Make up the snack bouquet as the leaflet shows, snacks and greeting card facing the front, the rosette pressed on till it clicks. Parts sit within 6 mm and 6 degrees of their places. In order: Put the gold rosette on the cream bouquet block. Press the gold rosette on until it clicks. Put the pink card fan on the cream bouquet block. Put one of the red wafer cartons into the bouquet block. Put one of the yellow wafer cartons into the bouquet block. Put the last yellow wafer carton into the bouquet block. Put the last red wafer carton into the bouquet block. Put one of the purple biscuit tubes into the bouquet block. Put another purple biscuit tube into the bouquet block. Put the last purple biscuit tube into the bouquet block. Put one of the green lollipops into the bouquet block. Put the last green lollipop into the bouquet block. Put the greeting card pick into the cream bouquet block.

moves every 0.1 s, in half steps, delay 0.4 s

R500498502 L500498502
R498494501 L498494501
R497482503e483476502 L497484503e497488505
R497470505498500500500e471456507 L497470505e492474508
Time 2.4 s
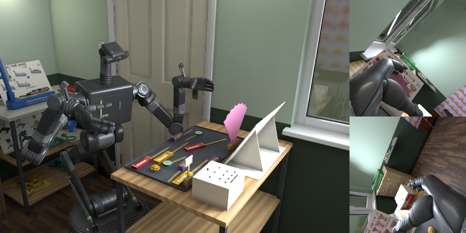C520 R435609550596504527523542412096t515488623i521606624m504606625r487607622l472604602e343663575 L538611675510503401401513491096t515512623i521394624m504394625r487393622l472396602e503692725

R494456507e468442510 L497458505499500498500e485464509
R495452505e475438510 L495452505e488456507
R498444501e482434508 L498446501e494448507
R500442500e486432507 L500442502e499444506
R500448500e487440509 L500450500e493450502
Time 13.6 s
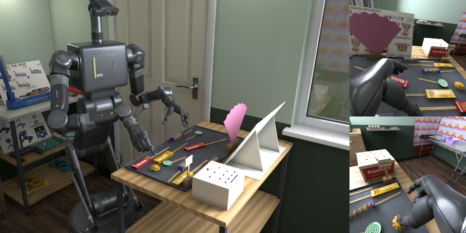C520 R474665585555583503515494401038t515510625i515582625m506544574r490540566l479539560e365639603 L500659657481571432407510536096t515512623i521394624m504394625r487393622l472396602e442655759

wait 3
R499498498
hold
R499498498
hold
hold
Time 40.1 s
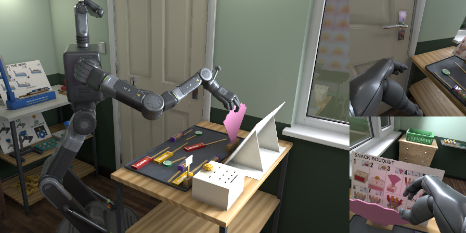C520 R572626631534587535576496435029t515525624i524569625m506569625r490540566l479539560e475611586 L468659734553571452426510433096t515512623i521394624m504394625r487393622l472396602e351655728

hold
hold
hold
hold
R497500497
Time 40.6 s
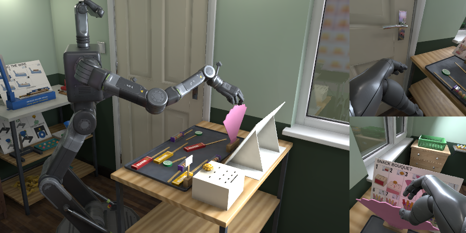C520 R577623642535585540582493443029t515525624i524569625m506569625r490540566l479539560e478608594 L468659734552571452426510433096t515512623i521394624m504394625r487393622l472396602e351655728

hold
hold
hold
R500504502
R500510506500500498500e500502500
R501524513e497506503
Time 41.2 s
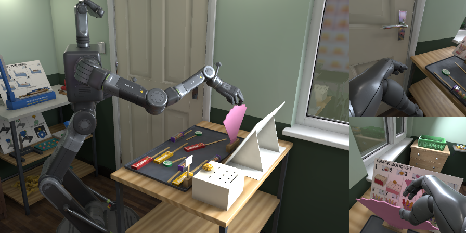C520 R577623642535585540582493442029t515525624i524569625m506569625r490540566l479539560e478608593 L468659734552571452426510434096t515512623i521394624m504394625r487393622l472396602e351655728

R503532513
R503536511
R504532509
R503522505
R501512502
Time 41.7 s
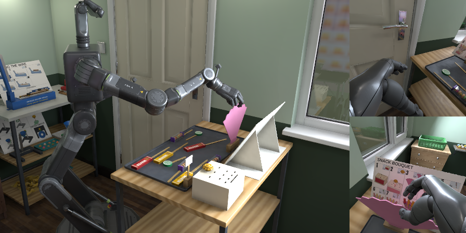C520 R577626644536584540581493442029t515525624i524569625m506569625r490540566l479539560e478609594 L468659734553571452426510434096t515512623i521394624m504394625r487393622l472396602e351655728

R500504500
hold
hold
Rt500502500i500497500m500498500
Rt500504500i500495500m500496500
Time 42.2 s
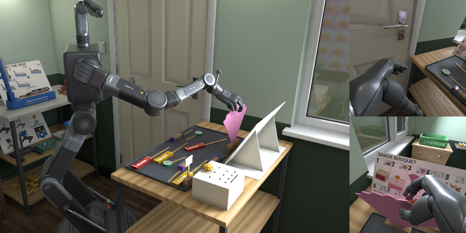C520 R579633645536584540581493442029t515525624i524569625m506569625r490540566l479539560e477611596 L468659734552571452426510434096t515512623i521394624m504394625r487393622l472396602e351655728

Rt500504500i500495500m500496500
Rt500504500i500495500m500496500
Rt500504500i500495500m500496500
Ri500495500m500496500
R498498500t500503500i500494500m500495500
Rt500503500i500494500m500495500
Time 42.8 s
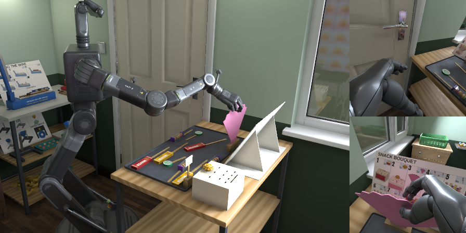C520 R579633645536584540581493442022t515528624i524565625m506565625r490540566l479539560e477611596 L468659734552571452426510434096t515512623i521394624m504394625r487393622l472396602e351655728

Rt500504500i500494500m500495500
Rt500504500i500494499m500495500
Rt500504500m500495500
Rt500504500m500495500
Rt500504499i499498499m500499499
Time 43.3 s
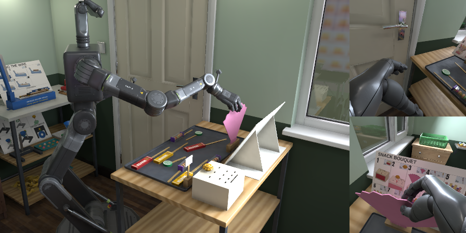C520 R578633645536584540581493442010t515533624i524556626m506559625r490540566l479539560e477611596 L468659734552571452426510434096t515512623i521394624m504394625r487393622l472396602e351655728

Rt501511496i498494498m500497497r500500497l500500498
Rt502518492i497490496m500494495l501500497
Rt502519492i497489495m499493496r500500497
Ri497488496m499492497r500500497l501501497
Ri497488495m499493497r500500497
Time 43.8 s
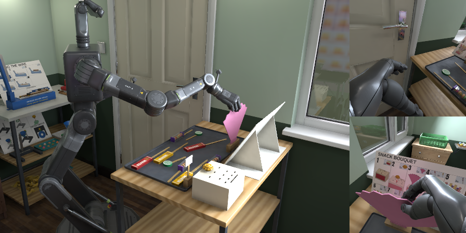C520 R578633645536584540581493442001t515536625i524552625m506552625r490540566l479539560e477611596 L468659734552571452426510434096t515512623i521394624m504394625r487393622l472396602e351655728

Rr500500497l500500498
Rt502519493i497489495r500500497l500500498
R498496500
R498492500r500501497l500501498
R498486500
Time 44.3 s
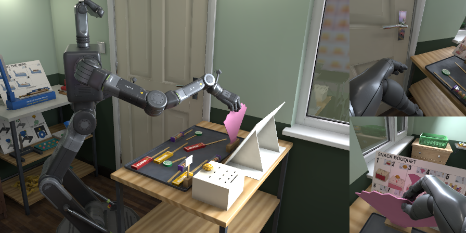C520 R578633645536584540581493442000t515538624i524551626m506551624r490540561l479540556e477611596 L468659734552571452426510434096t515512623i521394624m504394625r487393622l472396602e351655728

R498472500
R498460500t502519492r500501499l500501498
R498450500
R498446500
R498454500r499501499
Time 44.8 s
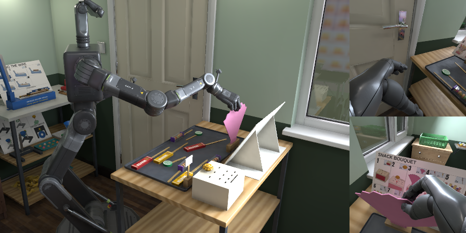C520 R578632645536584540581493442000t515538624i524551625m506551624r490541557l478541553e477611596 L468659734552571452426510434096t515512623i521394624m504394625r487393622l472396602e351655728

R498468500
R498482500
hold
hold
hold
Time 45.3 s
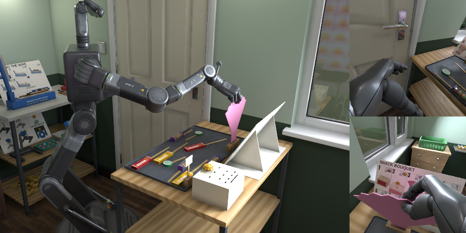C520 R578621645536584540581493442000t515538624i524551625m506551624r490542556l478541551e479607596 L468659734552571452426510434096t515512623i521394624m504394625r487393622l472396602e351655728

R495496486
R490492468
R480486441e490506444
R473480421e484506426
R467474403500502500500e479504414
R463474394
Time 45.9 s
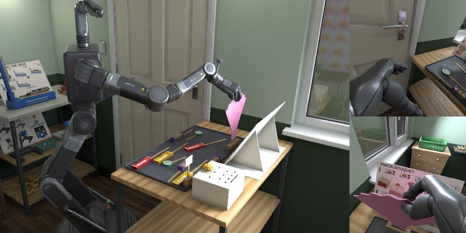C520 R578619645536584540582493443000t515538624i524551625m506552624r490542556l478542551e479606596 L468659734552571452426510434096t515512623i521394624m504394625r487393622l472396602e351655728

R462472389501500502500
R464474390
R464472390
R464476390
R467476388
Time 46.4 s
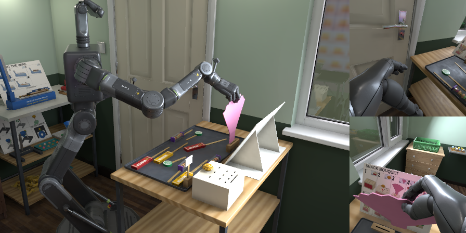C520 R571614625536584540581493442000t515538624i524551625m506552624r490542556l478542551e474608578 L468659734552571452426510434096t515512623i521394624m504394625r487393622l472396602e351655728

R471478389e453478426
R473478388501500502500
R477480387
R482482386
R486486385
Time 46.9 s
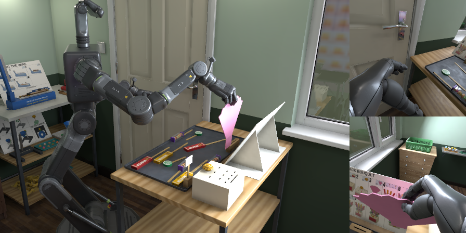C520 R562609596535584540581494442000t515538624i524551625m506552624r490542556l478542551e463606557 L468659733553571452426510434096t515512623i521394624m504394625r487393622l472396602e351655728

R493488383
R497490384
R501492385500500498500
R504494387499502498500
R505500398499502498500
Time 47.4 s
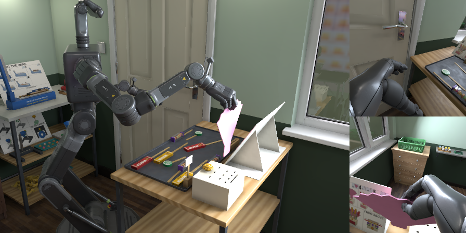C520 R557604567535584541581495442000t515538624i524551625m506552624r490542556l478542551e451600542 L468659733553571452426510434096t515512623i521394624m504394625r487393622l472396602e351655728

R506504413
R505512439499502498500
R505516466i497488495m500494497r500501500
R502518486
R501514496
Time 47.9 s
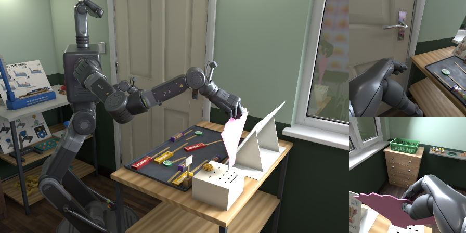C520 R557603537536584541581494442000t515538624i524551625m506552624r490542556l478542551e448596538 L468659733553571452426510434096t515512623i521394624m504394625r487393622l472396602e351655728

R500508502
hold
hold
hold
hold
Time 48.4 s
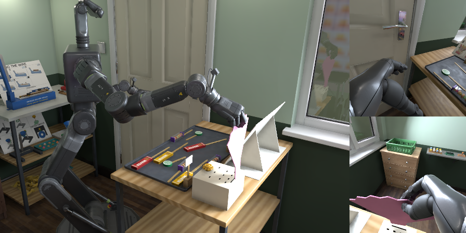C520 R557607528537584540581493441000t515538624i525549625m506552625r490543556l478542551e448596538 L468659733553571452426510434096t515512623i521394624m504394625r487393622l472396602e351655728

hold
R501496504
R502496507
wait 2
R500498502t504519492m499493496
hold
R500498502500502502500
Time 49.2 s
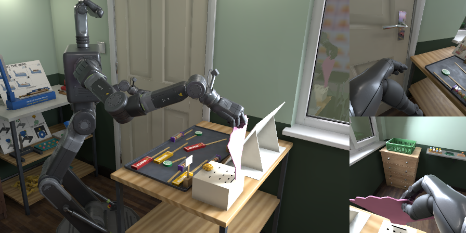C520 R557608528537584540580493441000t515538624i525549625m506552625r490543556l478542551e448597538 L468659733553571452426510434096t515512623i521394624m504394625r487393622l472396602e351655728

R500498502501506502500
R500500502501510504500
R500502500502514509500
R500502500502514509500
R500504500500510506500
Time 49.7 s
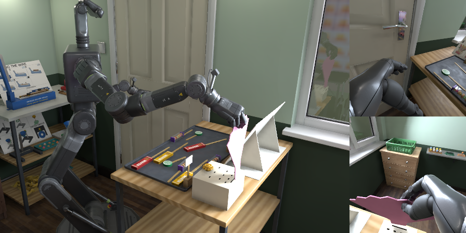C520 R558608528537584540580493441000t515538624i525549625m505552624r490543556l478542551e448597539 L468659733553571452426510434096t515512623i521394624m504394625r487393622l472396602e351655728

R500502502501506504500i495489495
R500500502
hold
hold
hold
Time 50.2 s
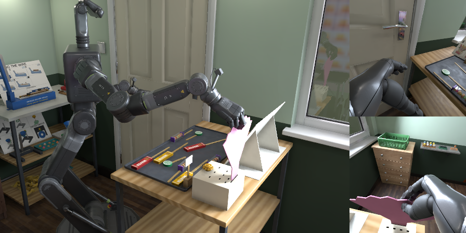C520 R557609528536585538574498433000t515538624i525549625m505552624r490543556l478542551e449596539 L468659733553571452426510434096t515512623i521394624m504394625r487393622l472396602e351655728

R501498504499498498500e495494495
R501498504499496496500
R501498502499496496500
R501498502499496496500
hold
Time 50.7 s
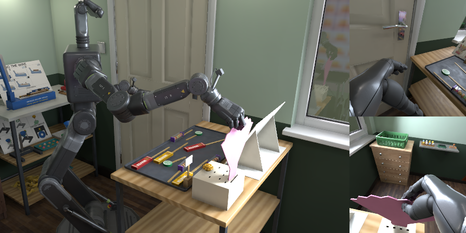C520 R557609528535586538573500432000t515538623i523550625m505552624r490543556l478542551e450596540 L468659733553571452426510434096t515512623i521394624m504394625r487393622l472396602e351655728

hold
hold
R498500501
R498502501500500498500
R498504501
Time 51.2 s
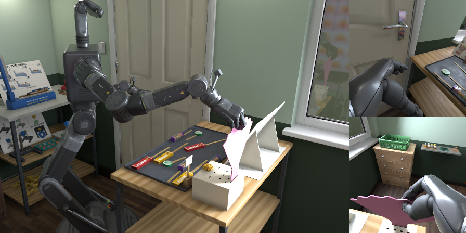C520 R558609528537585538575497434000t515538623i523550625m505552624r490543556l478542551e448596539 L468659733553571452426510434096t515512623i521394624m504394625r487393622l472396602e351655728

R499504504
R501502504
R501502504
R500502502
R500502502
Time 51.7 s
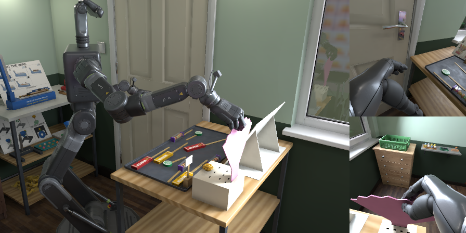C520 R557610528538584538575496434000t515538623i523550625m505552624r490543556l478542551e447596538 L468659733553571452426510434096t515512623i521394624m504394625r487393622l472396602e351655728

R500504502
R501506502
hold
hold
hold
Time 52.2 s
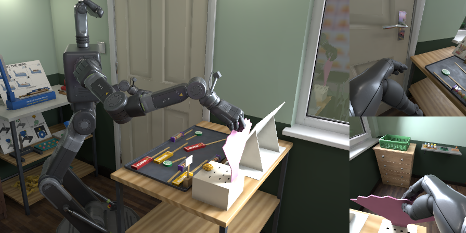C520 R558611528538584538575496434000t515538623i523550625m505552624r490543556l478542551e447597538 L468659733553571452426510434096t515512623i521394624m504394625r487393622l472396602e351655728

R499504504t504518493i497487494m500493497
R499514504
R500526502
R500536502
R500538502
R501534502500498500500
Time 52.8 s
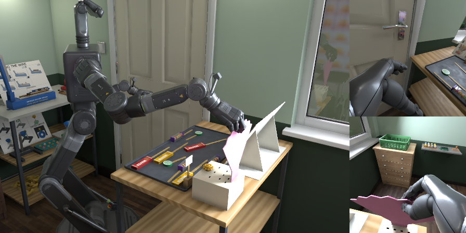C520 R558612528538584538575496434000t515538624i525550625m505552624r490543556l478542551e447597538 L468659733553571452426510434096t515512623i521394624m504394625r487393622l472396602e351655728

R501526502t503520492i493488493m500494497
R501516504t502515495i493490495m500496498
R500506502t501505499i498497499m500499500
Rt500499500i501500500m499500500
Rt500499500i502501500m500501500
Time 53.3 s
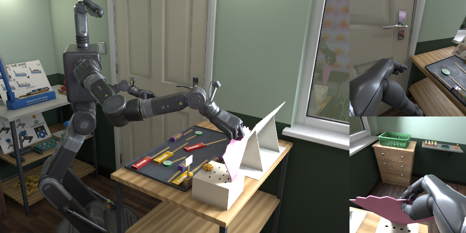C520 R557621528538584538575496434000t516537624i527549625m506552624r490543556l478542551e445600538 L468659733553571452426510434096t515512623i521394624m504394625r487393622l472396602e351655728

Rt500498500i501501500m500502500
Rt500498500i500502500m500503500
Rt500495500i502509501m500507500r500499501l500499501
Rt500493500i499513500m500509500r500500503
Rt499495500i499510500r500498506l500499504
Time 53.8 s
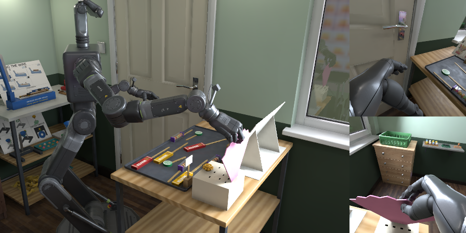C520 R557623528537584539576496435001t516535624i527550625m506553625r490543556l478542551e445601538 L468659733553571452426510434096t515512623i521394624m504394625r487393622l472396602e351655728

Rt499499500i497505500r500499504
Ri497502500r500497506l501499506
Rr500498506l501500503
Rr500498506l500500503
Rr500500505l500500502
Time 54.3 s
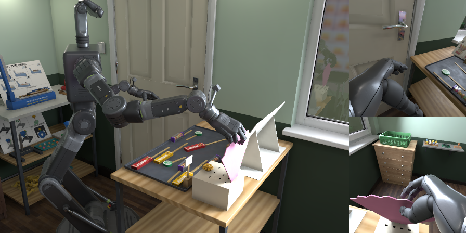C520 R558623528537584539576496435018t516529624i527562625m506562625r490542559l478540552e445601538 L468659733553571452426510434096t515512623i521394624m504394625r487393622l472396602e351655728

Rr500501505
Rr500502504
hold
hold
Rr500501501
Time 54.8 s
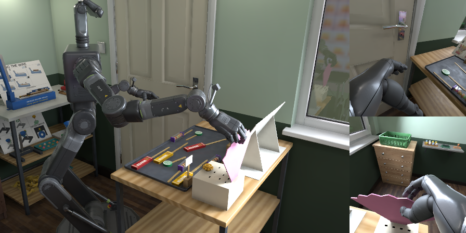C520 R557622528538584538576496435019t515530624i524564625m506563625r490539567l478540559e445601538 L468659733553571452426510434096t515512623i521394624m504394625r487393622l472396602e351655728

R503504503
R501496502r500501500
R498484500
R495466497r500500499
R493450496
R493442496r500500498
R493446496
R497458497r500500499
R498472500
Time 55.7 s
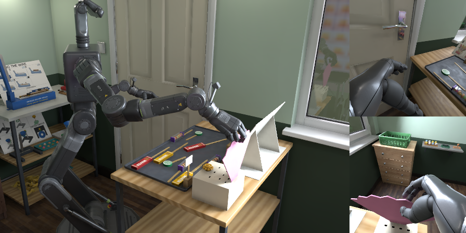C520 R557620527537584539576496435019t515530624i524564625m506563625r490541568l478540559e445599537 L468659733553571453426510434096t515512623i521394624m504394625r487393622l472396602e351655728

hold
hold
hold
Ri500501500
Rt500493502i499510503m500495496
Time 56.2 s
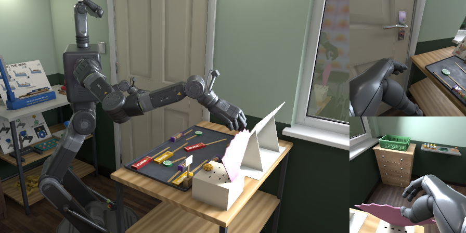C520 R555609526537584539576496435019t515530624i524564625m506563625r490541566l478540559e446596537 L468659733553571453426510434096t515512623i521394624m504394625r487393622l472396602e351655728

Rt500479503i498524503m499483480
Rt500466500i496534500m499481465
Rt501467497i494530496m500487462
Rt501478496i494518496m501499473
Rt500490497i495507497m501500485
hold
